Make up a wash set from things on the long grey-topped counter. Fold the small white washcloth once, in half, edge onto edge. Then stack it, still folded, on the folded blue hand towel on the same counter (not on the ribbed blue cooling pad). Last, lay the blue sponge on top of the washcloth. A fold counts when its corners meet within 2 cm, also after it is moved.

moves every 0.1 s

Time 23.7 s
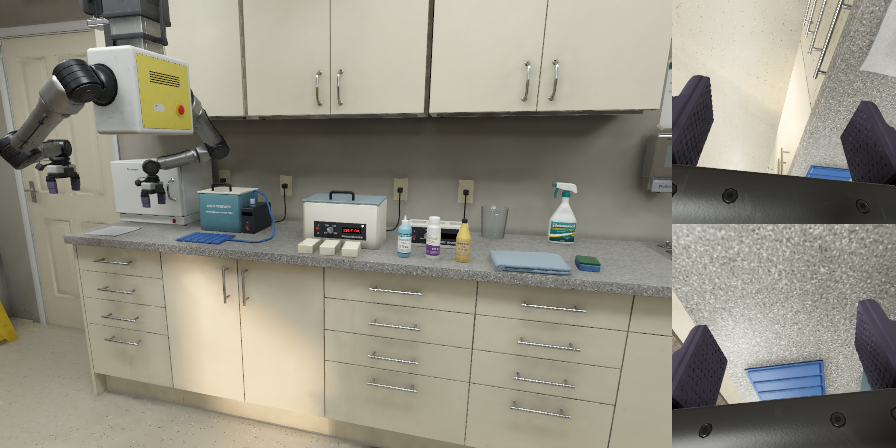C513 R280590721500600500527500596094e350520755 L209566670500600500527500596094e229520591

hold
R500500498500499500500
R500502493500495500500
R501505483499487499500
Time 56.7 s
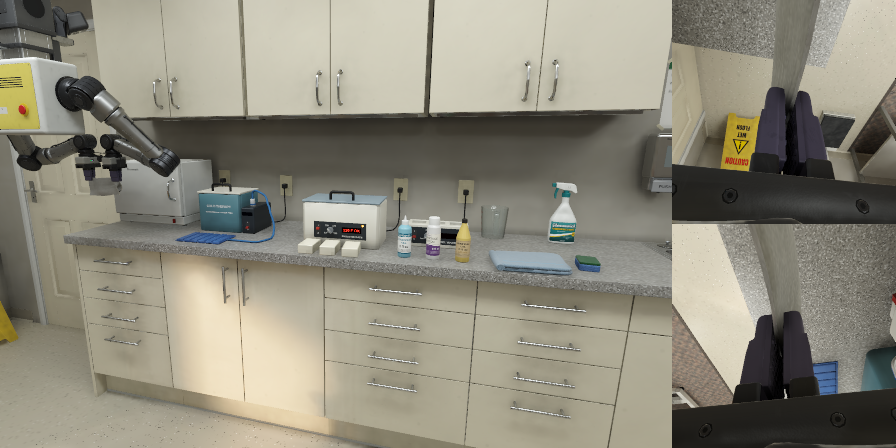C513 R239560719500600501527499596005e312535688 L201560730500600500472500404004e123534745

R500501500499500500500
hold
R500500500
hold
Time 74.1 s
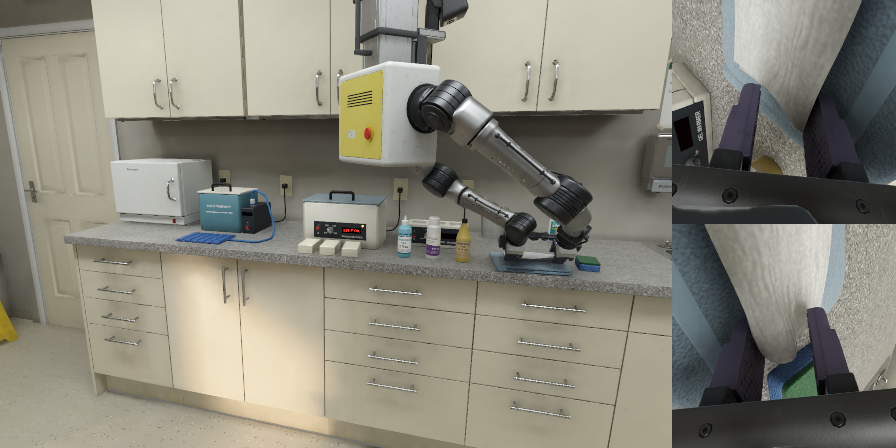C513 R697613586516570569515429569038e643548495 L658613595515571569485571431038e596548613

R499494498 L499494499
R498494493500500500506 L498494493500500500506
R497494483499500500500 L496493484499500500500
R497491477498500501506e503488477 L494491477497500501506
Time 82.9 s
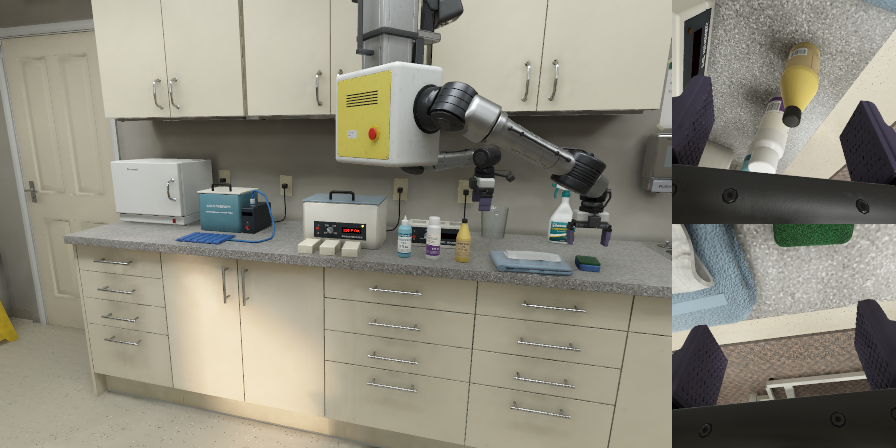C513 R713598572501600500597499475094e661532513 L634571611501598518492518402092e582532665

R501500474501504500500 B500500522
R501500472500505500500 B500500522
R502500471500505500500 B500500523
R502500471500505500500 B500500524
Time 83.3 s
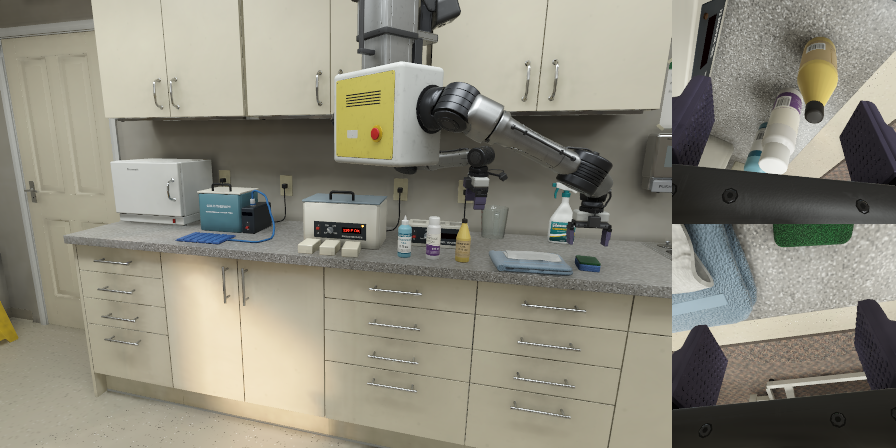C513 R713598572501600500597499475094e663531510 L630571617500598518498518402092e575532668

R501500470500505500500 B500500525
R501500469500505500500 B500500525
R502500469500505500500 B500500525
R502500469500505500500 B500500525
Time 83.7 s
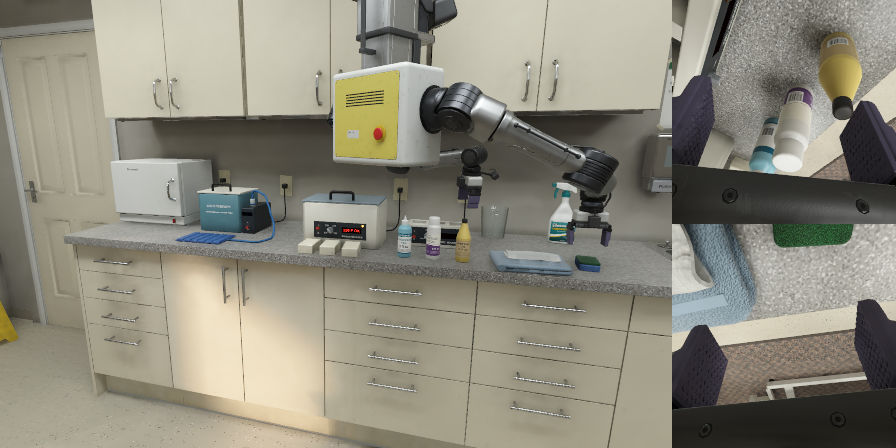C513 R713598573501600500597499474094e666530509 L626571624499598518506518402092e567532670

R501500469500505500500 B500500525
R501501468500505500500 B500500525
R502500468500505500500 B500500526
R502500468500505500500 B500500526
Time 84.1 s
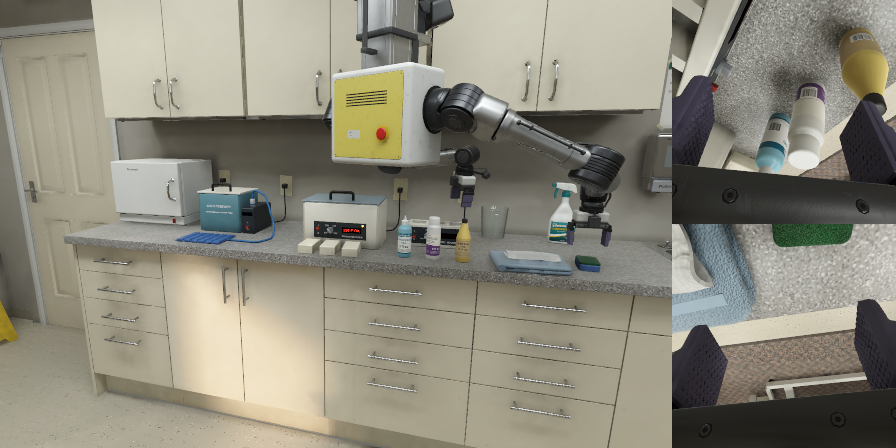C513 R713598572501600500597499475094e669528507 L621571631497598517513518402092e559532672

R501500469500505500500 B500500525
R501500468500505500500 B500500525
R501500469500505501500 B500500525
R502500470500505501500 B500500525
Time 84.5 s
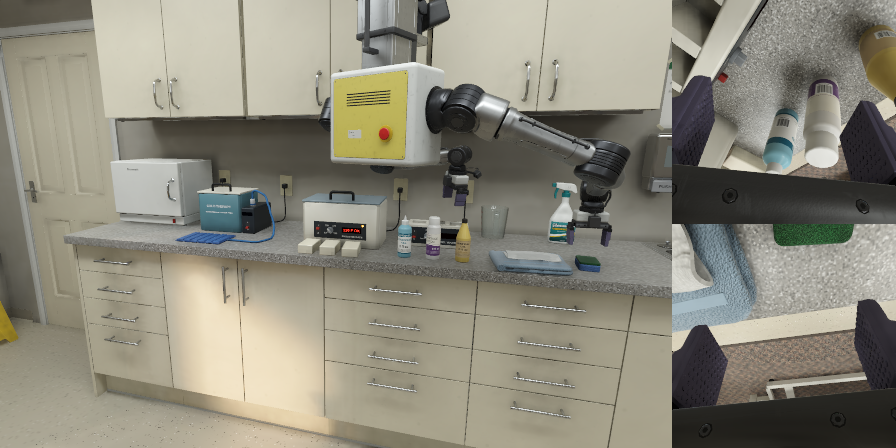C513 R713598572500600500597500475094e672525506 L615571637496598517520518404092e550532674

R502500471500505500500 B500500524
R501500471500505500500e498487478 B500500523
R501500472500505500500 B500500523
R502500473500504500500 B500500522
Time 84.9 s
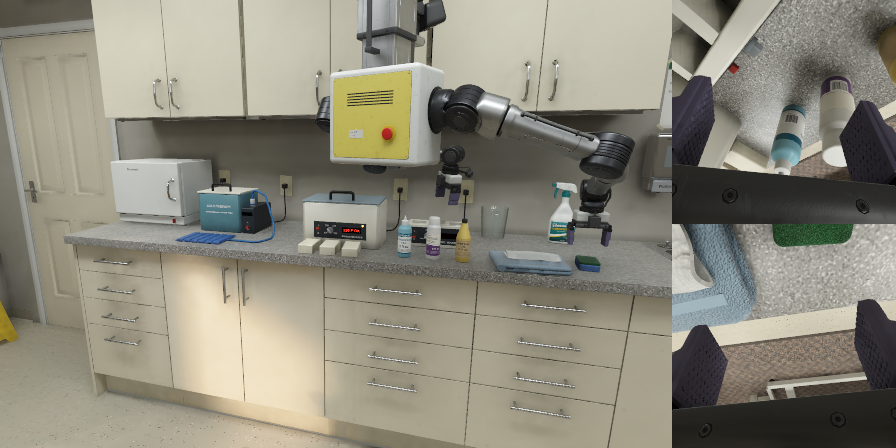C513 R713598572501600501597499474094e675521507 L610571642495598517527518405092e543532674

R501500474500504500500 B500500521
R501500474500504500500 B500500520
R501500476500504500500 B500500520
R501500478500504500500 B500500518
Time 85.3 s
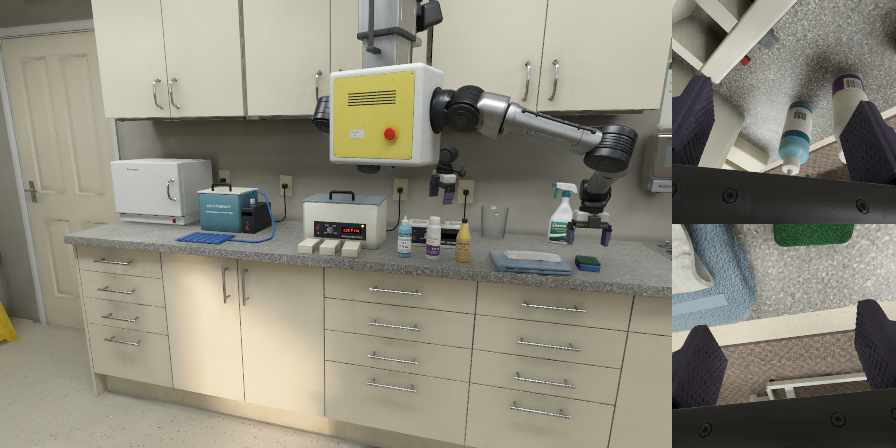C513 R713598572501600501597499475094e677516508 L605571646494598517532518407092e536532674

R501500479500503500500 B500500517
R502500480500503500500 B500500516
R501500482500503500500 B500500515
R501500484500503500500 B500500514
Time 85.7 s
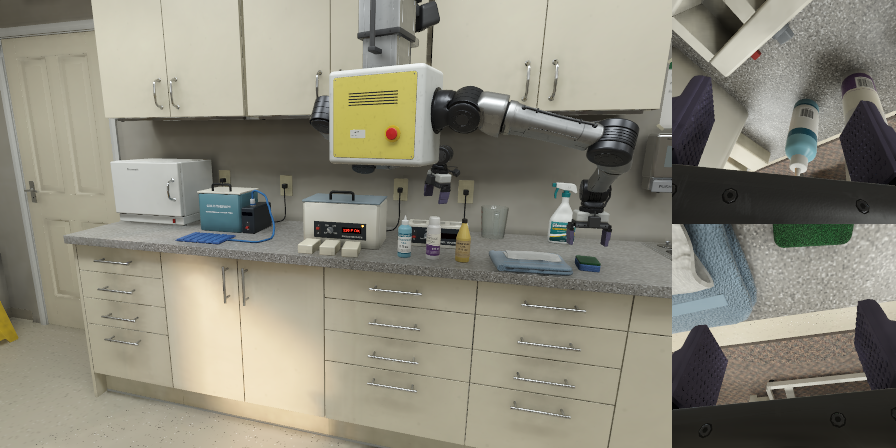C513 R713598572501600501597499474094e679512509 L602571649493598516536518408092e530532674

R501500485500502500500 B500500513
R501500486500502500500 B500500511
R501500488500502500500 B500500509
R501500489500502500500 B500500508
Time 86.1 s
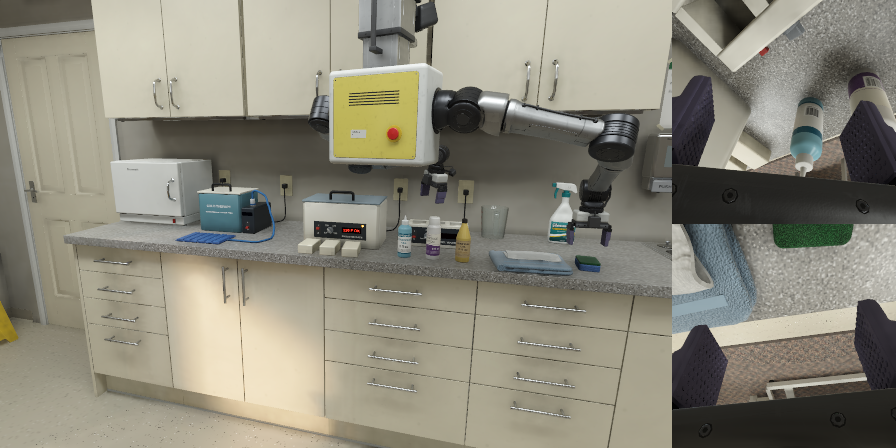C513 R714598572501600501597499474094e680509510 L598571651493598516539518410092e526532674

R500500491 B500500507
R500500494 B500500506
R500500496500501500500 B500500504
R500500497 B500500503
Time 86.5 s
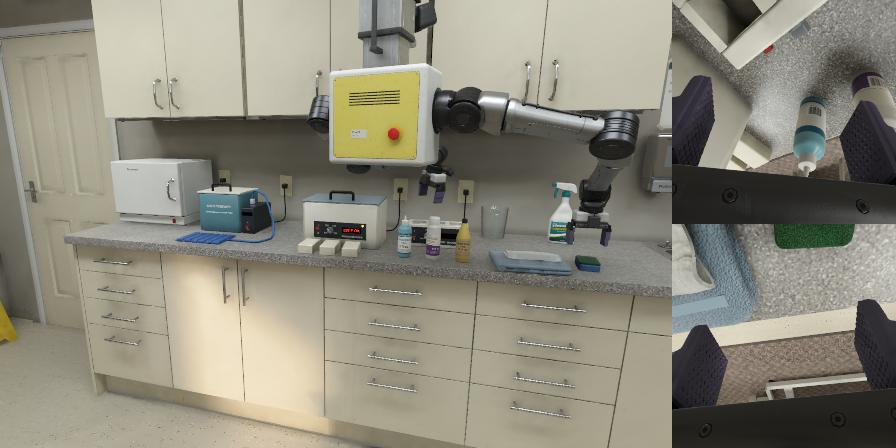C513 R713598573501600501597499475094e681508511 L597571652492598516541518410092e524532674

R500500498
hold
hold
R509510510500503500500
R519521521500505500500
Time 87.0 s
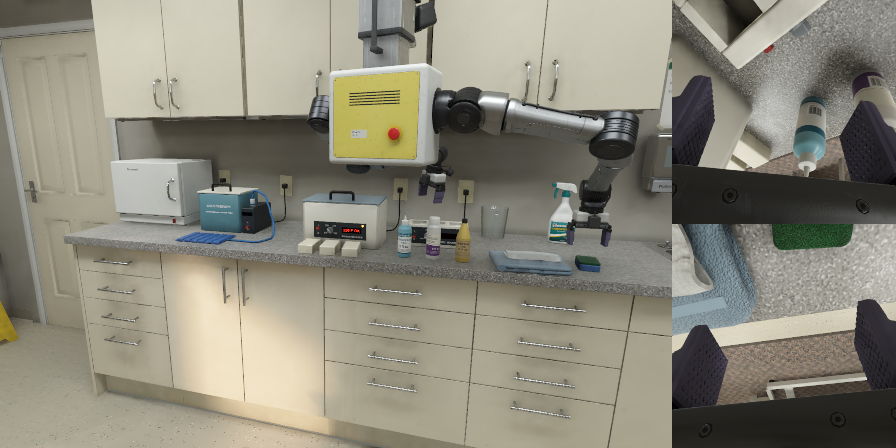C513 R715599573501600501596499473094e681509513 L597571652492598516541518410092e524532674

R526529531500507501500
R528532531499508501496
R523531526499506500500
R516530519500504500492
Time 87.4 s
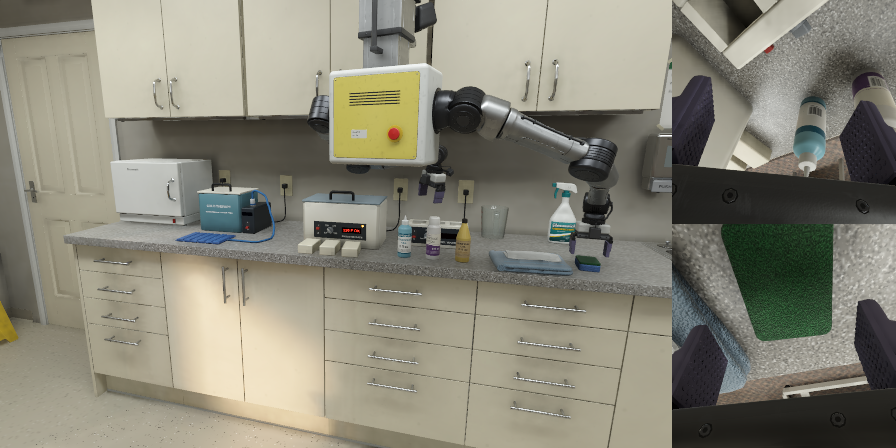C513 R725612585500600500593500464094e679526530 L597571652492598516541518411092e524532674

R509530509
R503528503500501499500
R500518500
R500507500
